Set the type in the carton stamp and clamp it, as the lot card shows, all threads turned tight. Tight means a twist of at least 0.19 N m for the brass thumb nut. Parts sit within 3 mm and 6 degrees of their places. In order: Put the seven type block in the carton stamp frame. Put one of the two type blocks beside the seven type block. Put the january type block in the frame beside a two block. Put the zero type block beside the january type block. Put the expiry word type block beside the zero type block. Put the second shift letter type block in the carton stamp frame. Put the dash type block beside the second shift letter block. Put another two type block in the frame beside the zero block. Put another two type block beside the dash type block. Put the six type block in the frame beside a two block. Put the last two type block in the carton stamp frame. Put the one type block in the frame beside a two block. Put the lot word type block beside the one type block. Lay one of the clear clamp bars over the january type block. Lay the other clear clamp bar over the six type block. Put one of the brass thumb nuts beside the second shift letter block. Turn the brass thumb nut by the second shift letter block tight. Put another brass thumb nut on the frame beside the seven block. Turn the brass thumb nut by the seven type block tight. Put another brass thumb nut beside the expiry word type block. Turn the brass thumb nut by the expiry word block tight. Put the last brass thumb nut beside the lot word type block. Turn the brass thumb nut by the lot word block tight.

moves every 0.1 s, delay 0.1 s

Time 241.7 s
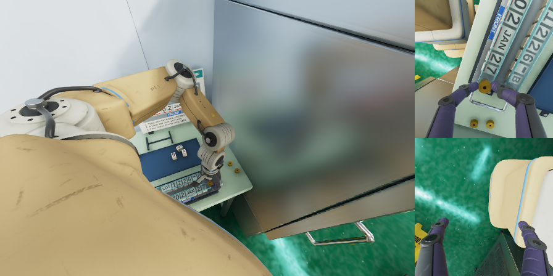C551 R556732176500600500427500568126t500426646i500574647e575608175 L506652310500600500437500577020t500520646i500483646e480553347 E543550

L500499499500558500500
L500499499500558499500e505492499
L501499499499557499500
L501499498499558500500e499501500
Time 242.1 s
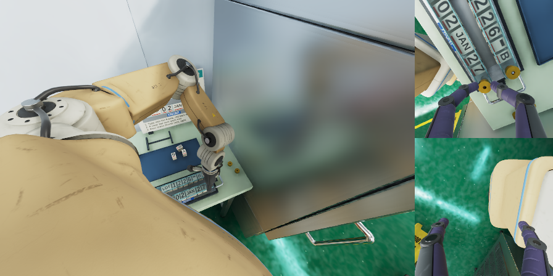C551 R556732176500600500427500568126t500426646i500574647e575608175 L505652310500600500529500596020t500520646i500483646e482549346 E543550

L501499498500558500500
L500500498500558500500
L500500497500558500500e499502501
L500499497500557500500
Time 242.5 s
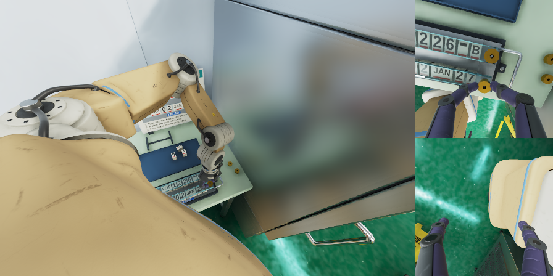C551 R556732176500600500427500568126t500426646i500574647e575608175 L505652311500600500587500550020t500519646i500483646e482549346 E543550

L500499497500557500500
L500499497499558500500e498503500
L499500497499558500500
L498500497500558500500
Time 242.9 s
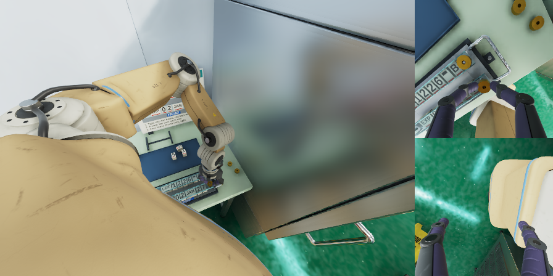C551 R555732176500600500427500568126t500426646i500574647e575608175 L505652311500600500594500466020t500519646i500482647e482550346 E543550

L498499497500558500500e499502500
L498500498499558500500
L498500498499557500500
L498500498500558500500t500492497i500512496
